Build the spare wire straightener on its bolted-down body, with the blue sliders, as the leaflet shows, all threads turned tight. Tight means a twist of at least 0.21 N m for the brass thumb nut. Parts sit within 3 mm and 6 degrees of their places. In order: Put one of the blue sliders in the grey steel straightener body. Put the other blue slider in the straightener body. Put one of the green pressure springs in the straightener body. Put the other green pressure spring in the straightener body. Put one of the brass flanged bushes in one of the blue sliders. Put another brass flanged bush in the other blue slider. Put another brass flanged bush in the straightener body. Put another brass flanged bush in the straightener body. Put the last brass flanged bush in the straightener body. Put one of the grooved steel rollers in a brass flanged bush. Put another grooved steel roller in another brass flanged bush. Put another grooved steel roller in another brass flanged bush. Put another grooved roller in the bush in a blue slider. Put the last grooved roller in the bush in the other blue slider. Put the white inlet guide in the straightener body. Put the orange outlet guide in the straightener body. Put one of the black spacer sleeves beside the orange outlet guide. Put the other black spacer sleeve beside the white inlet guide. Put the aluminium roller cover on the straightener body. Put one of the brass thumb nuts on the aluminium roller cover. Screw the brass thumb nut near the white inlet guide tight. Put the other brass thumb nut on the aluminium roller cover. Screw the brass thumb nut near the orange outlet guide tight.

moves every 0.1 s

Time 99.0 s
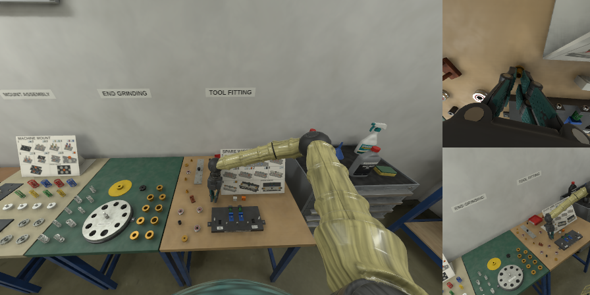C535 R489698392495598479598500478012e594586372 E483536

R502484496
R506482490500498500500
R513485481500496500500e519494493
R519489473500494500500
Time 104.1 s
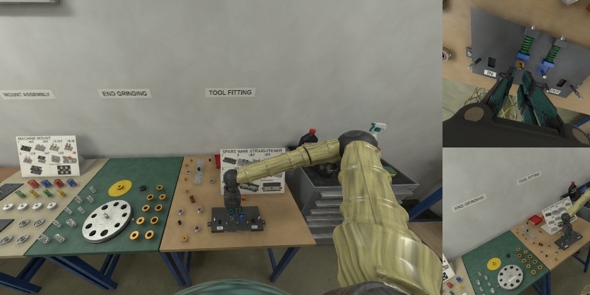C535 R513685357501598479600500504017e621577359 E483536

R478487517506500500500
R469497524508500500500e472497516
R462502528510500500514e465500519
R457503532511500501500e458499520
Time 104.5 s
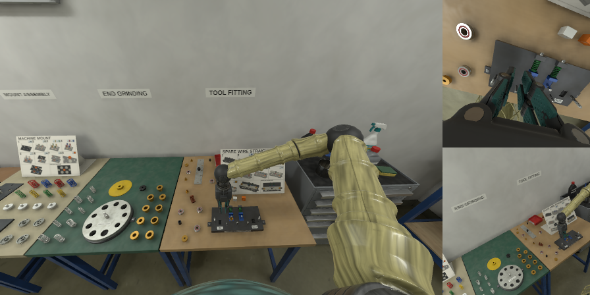C535 R501683366501599490600499504018e609575366 E483536

R454503536513500501500e454498520
R453503537514500501500e453500518
R452504536513500501500e453502516
R452504535513500501500e452502514
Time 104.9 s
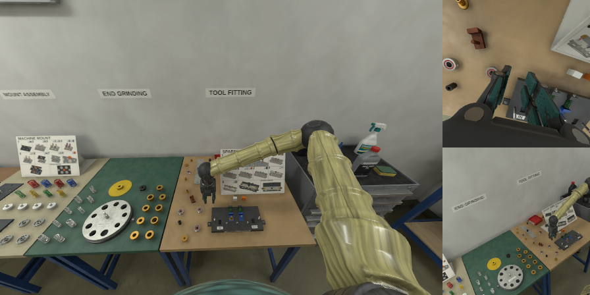C535 R480684382500600508600499504031e589575374 E483536

R452503536514500501500e452502512
R453504536514500501500e452504510
R455503535513500501500e455505507
R457502533513500501500e458505506
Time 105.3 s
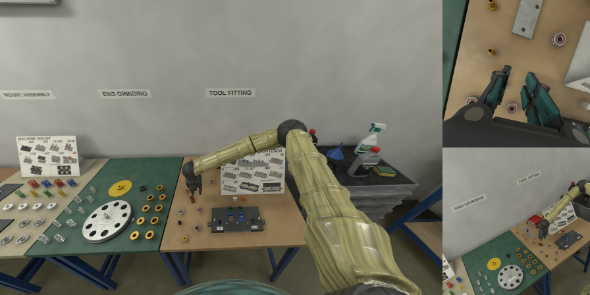C535 R460685398499596527600499504031e568576378 E483536

R463503528511500501500
R469501524509500501500
R477504517507500501500
R483502513506500501500
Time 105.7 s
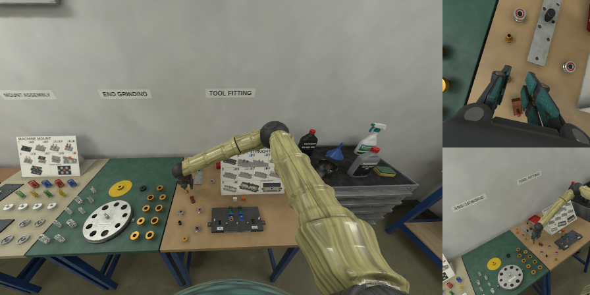C535 R446688409499592539600500504031e553579380 E483536

R490504508504500501500e492506500
R496505504e497507500
R499505502501500500500e498504500
R499503501e499502500
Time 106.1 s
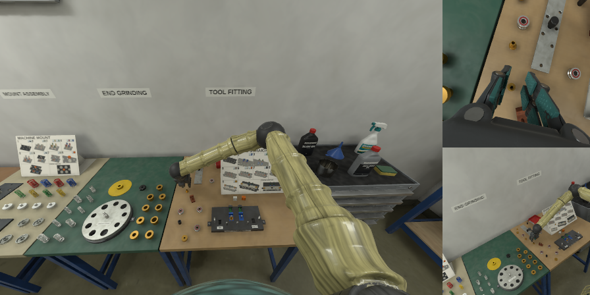C535 R443688411498591542600500504031e550579379 E483536

R500503499
R500503499
hold
hold
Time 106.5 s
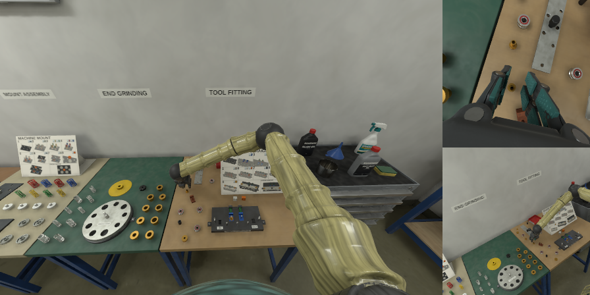C535 R443690411498591542600500504031e550580380 E483536

hold
hold
R500505499
R500511499
R500515499
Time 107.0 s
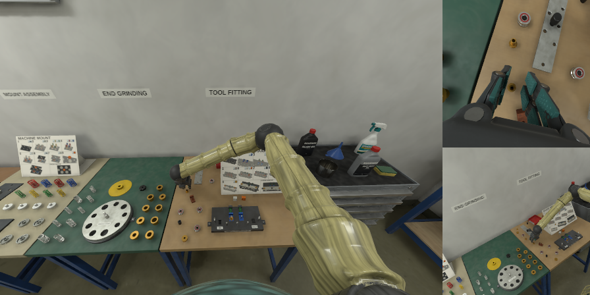C535 R443691411498591543600500504031e549582380 E483536

R499516499500499500500
R499512499
R500507499e499508500
R501503500
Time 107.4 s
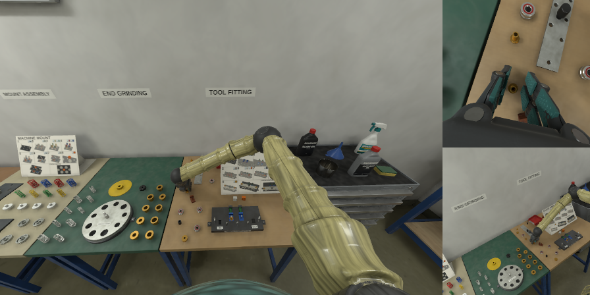C535 R443697411498591542600500505031e548585379 E483536

hold
hold
R499500499500500500469
hold
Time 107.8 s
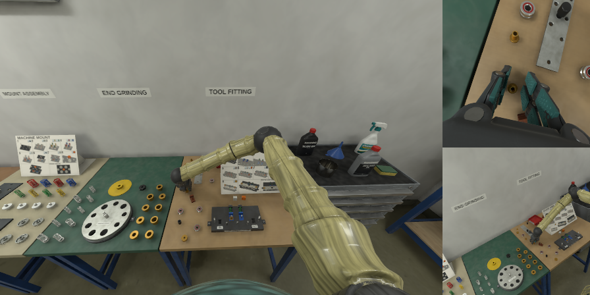C535 R443697411498591542600500505029e548584380 E483536

hold
hold
hold
R500500500
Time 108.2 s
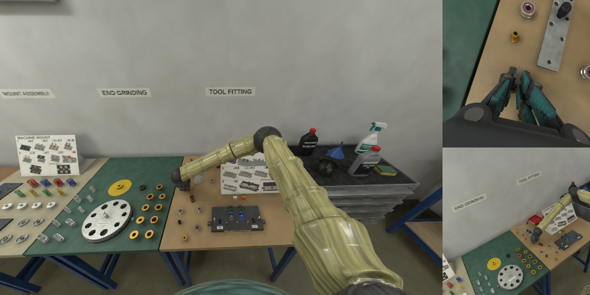C535 R443697411498591542600500505011e548584379 E483536

hold
hold
R500495500
R500489499
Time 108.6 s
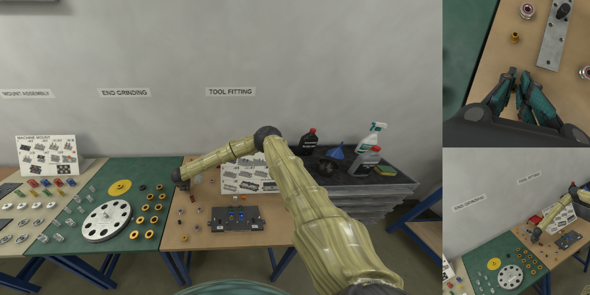C535 R443696411498590543600500505011e549584379 E483536

R502481498
R506476496
R514480491e518487500
R524488486e526492500
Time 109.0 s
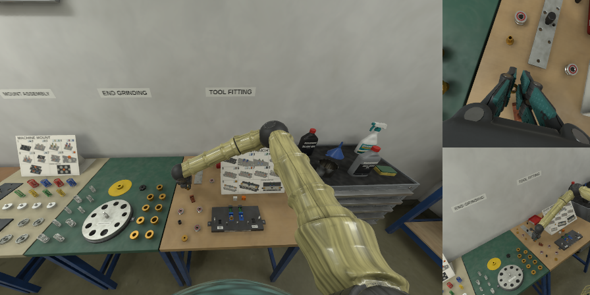C535 R448688408498590543600500505011e554579380 E483536

R536494480e535492498
R545497475e542492496
R550498471e546494495
R552494472e548492492
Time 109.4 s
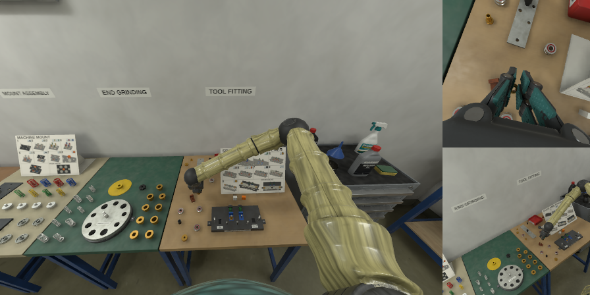C535 R467686397497590543600501505011e571576378 E483536

R553496470e548492490
R553498469e549495488
R552496471500501499500e549494486
R553498470e550497483
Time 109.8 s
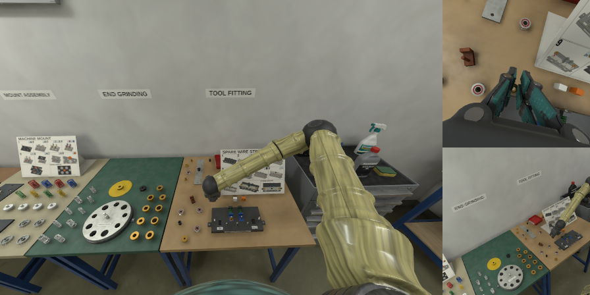C535 R491685383498590543600500504011e593573372 E483536

R553497469e553500479
R552496470e553499476
R550497471
R546496474
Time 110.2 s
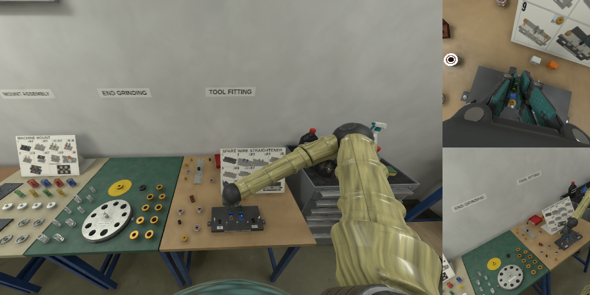C535 R511682372498590543600500504011e616572362 E483536

R539498478
R532499482
R524500487
R516501491
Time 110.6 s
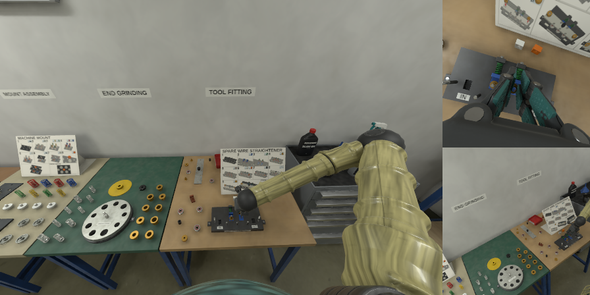C535 R526682364498590543600500504011e632572352 E483536

R509503494
R504505497
R501505499
R499504500
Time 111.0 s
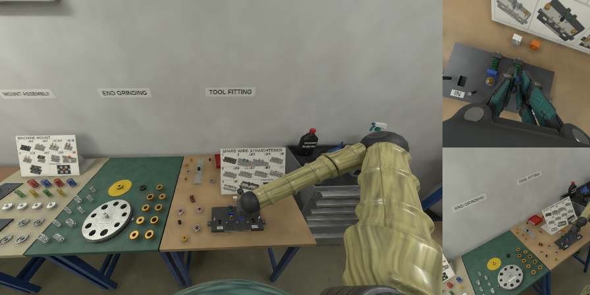C535 R528684362499590543600500504011e634574350 E483536

R499502500
R499501500
hold
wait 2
R500500499
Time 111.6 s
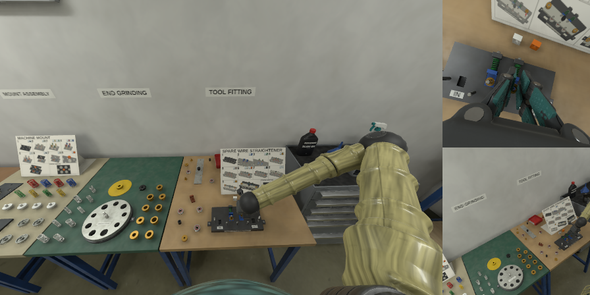C535 R528684363499590543600500504011e633574350 E483536

R499500498
R499501498501500500500
R499503499
R499505500
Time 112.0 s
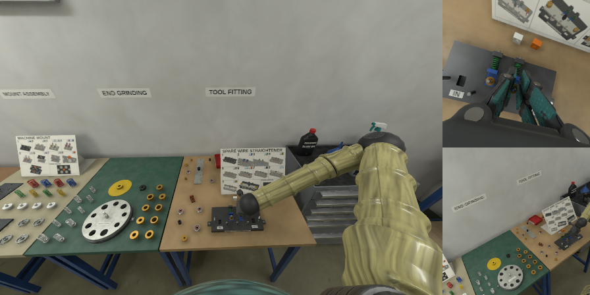C535 R528685362499590543600500504011e633575351 E483536

R500505500
R500505500
R500505499
R500505499
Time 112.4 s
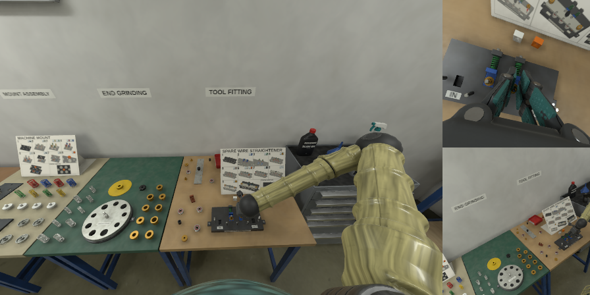C535 R528688362499590543600500504011e632576351 E483536

R499505500
R499505500
R500504500
R500504500
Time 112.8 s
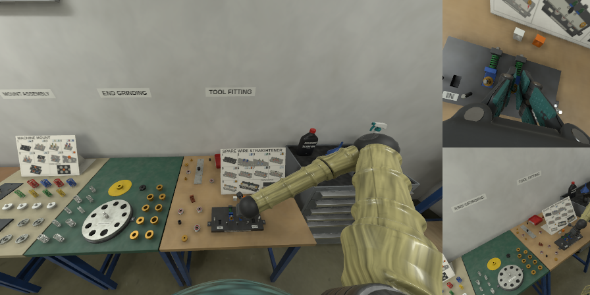C535 R528690362499590543600500504011e631577352 E483536

R499505500
R499505499
R499505499
R500503500
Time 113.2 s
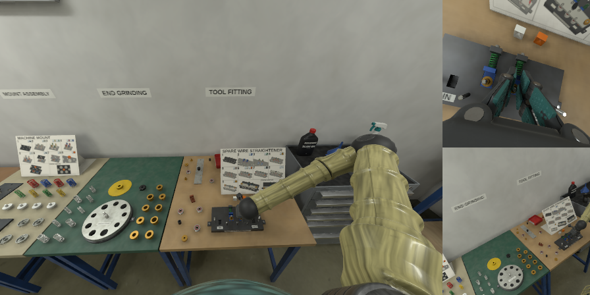C535 R528692362499590543600500504011e631578353 E483536

R500501500
hold
hold
R500500500
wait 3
R499500500500500500510
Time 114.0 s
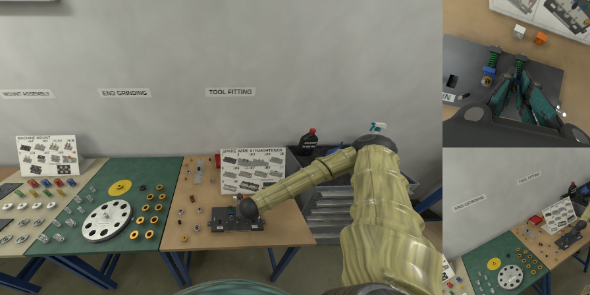C535 R528692362498590543600500504011e631578352 E483536

R499500500500500500505
hold
hold
R500498499
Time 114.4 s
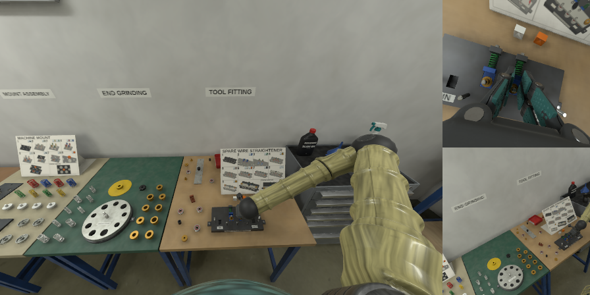C535 R528692362498590543600500504016e631578352 E483536

R500493499
R499487500
R497478502500499500500
R492476506499498500500
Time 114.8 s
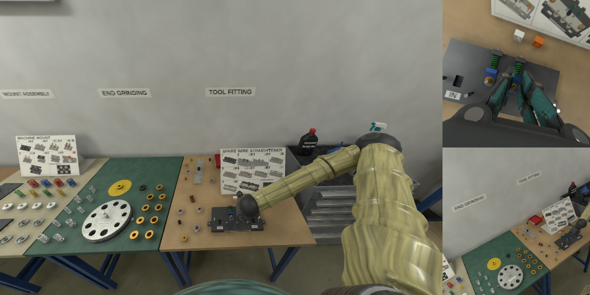C535 R527687362498590543600500505016e632575351 E483536

R484483512497496500500
R474492519496494499514
R464499528495492499500
R457502533494490499500e460488525
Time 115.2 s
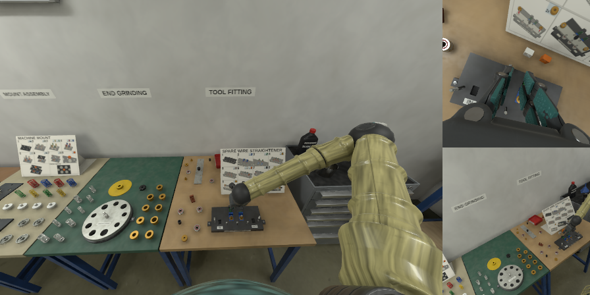C535 R519682369496592539599500512024e623568357 E483536

R453503536493488499500e456489525
R451503537493487499500e452489524
R451503538494487499500e450491522
R451503538494488498500e451495520
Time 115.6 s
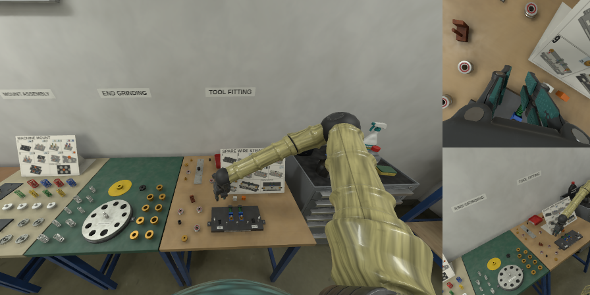C535 R498684385492596528596500529030e602564368 E483536

R451502538494488498500e450498518
R452503538494488498500e449503516
R451503538494487497500e450507514
R451503538494487497500e450512512
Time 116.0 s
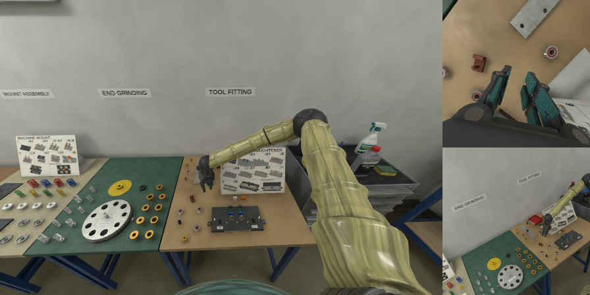C535 R477685402491598517588500547030e579564376 E483536

R451503538494488497500e449516510
R453503538495488496500e448521508
R455503536496488496500e448522505
R459503532496490497500e448522503
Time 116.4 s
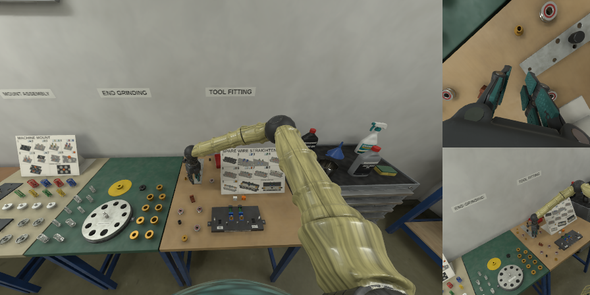C535 R453687421495600505576500564030e555573379 E483536

R465503527497492497500e455521500
R473503523499493497500
R481503516500494498500
R488503511500497499500
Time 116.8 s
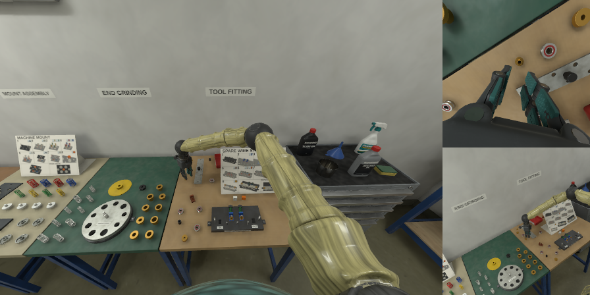C535 R441688430499600500569501572030e538581379 E483536

R495506506500499499500
R498506503
R500504501
R501503500
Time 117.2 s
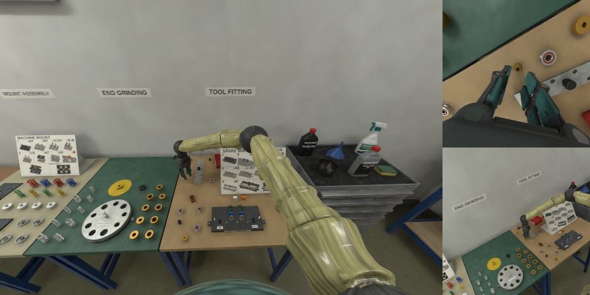C535 R438690433500600500568500573030e534583378 E483536

R501502499
hold
hold
R500500500
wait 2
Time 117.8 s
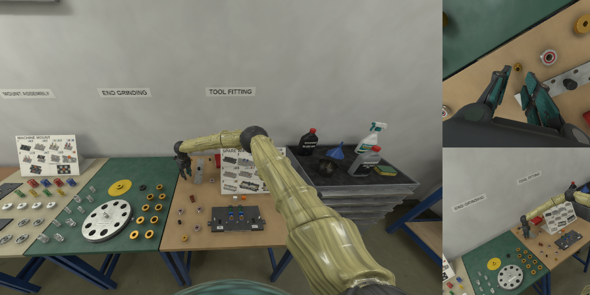C535 R438691433500600500568500573030e534583378 E483536

R500503500500499500500
R499507500
R499512500
R499514500
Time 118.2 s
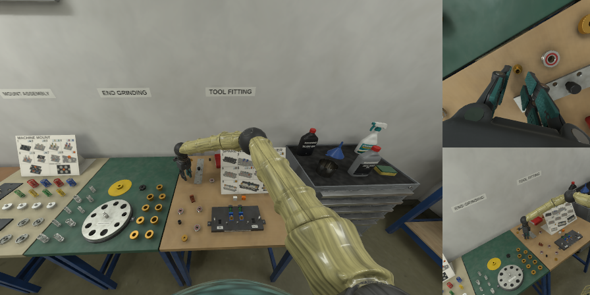C535 R438694433500600500567500574030e533585378 E483536

R499514499e498512499
R499512500
R501509500
R500505499
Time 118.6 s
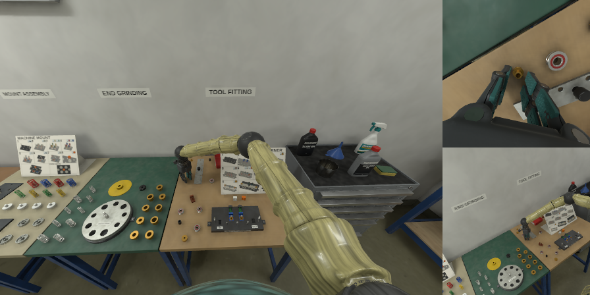C535 R438700433500600500567500574030e532590378 E483536

R500502500
hold
hold
R500499500500500500469
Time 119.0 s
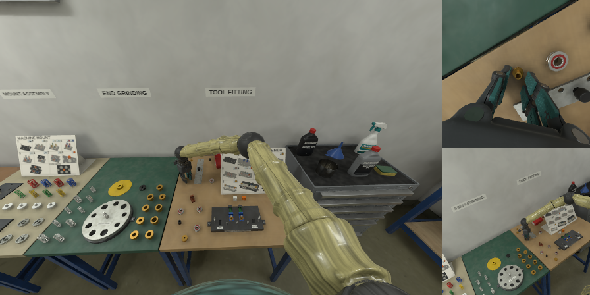C535 R438700433500600500567500574030e532590378 E483536

hold
hold
hold
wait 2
R500495499
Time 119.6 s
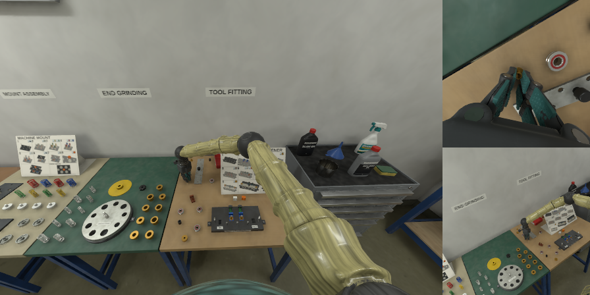C535 R438700433500600500567500574012e532590378 E483536

R500490499
R503485496
R507484491
R514487483e523484503
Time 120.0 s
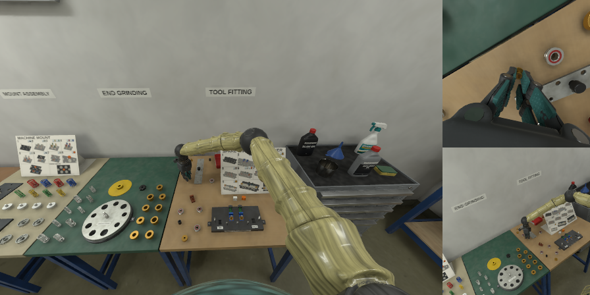C535 R440694431500600500568500574012e535584378 E483536

R521493475e530486504
R529496466
R534495460e543482501
R537494456e545481499
